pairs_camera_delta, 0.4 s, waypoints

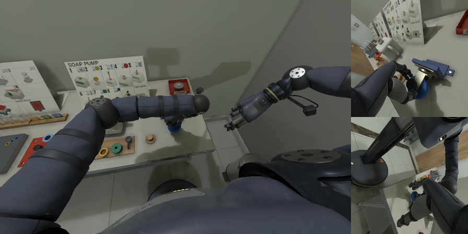R 256 12 493, -22 32 92, -77 53 -36, 96, tips 15 -8 124, 24 102 125, 6 102 126, -10 40 66, -22 39 60. L -7 23 609, 0 57 82, 94 29 -20, 38, tips 15 -20 124, 24 -73 125, 6 -73 125, -10 -40 66, -21 -39 59. Base. Head -16 55. Camera 1415, 0 -57 -82

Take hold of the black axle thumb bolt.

R: position x=+0 y=+0 z=+0 grip=-1 thumb thumb_x=+0 thumb_y=+0 thumb_z=+0 index index_x=+0 index_y=-1 index_z=+0 middle middle_x=+0 middle_y=+0 middle_z=+0 ring ring_x=+0 ring_y=+0 ring_z=+0 little little_x=+1 little_y=+0 little_z=+0 | L: position x=+1 y=+0 z=+1 rotation rx=-0.5 ry=+0.0 rz=+0.1 grip=-6 thumb thumb_x=+0 thumb_y=-4 thumb_z=+0 index index_x=+0 index_y=+5 index_z=+0 middle middle_x=+0 middle_y=+5 middle_z=+0 ring ring_x=+0 ring_y=+0 ring_z=+0 little little_x=+0 little_y=+0 little_z=+0 | base forward=+0 left=+0 turn_left=+0.0
